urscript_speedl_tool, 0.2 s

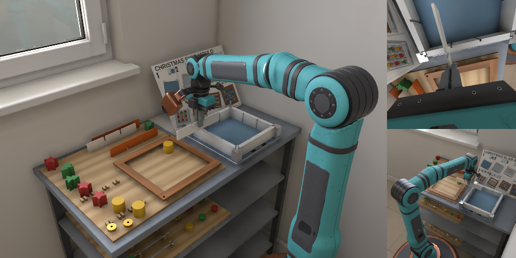R 25 643 1133, -1 100 -1, 70 0 -72, 3. Camera 753, 0 51 86, 100 -1 0

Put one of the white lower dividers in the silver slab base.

speedl(in_tool([0.262, 0.016, -0.008, 0.00, 0.00, 0.00]), a=5)
rq_move(255)
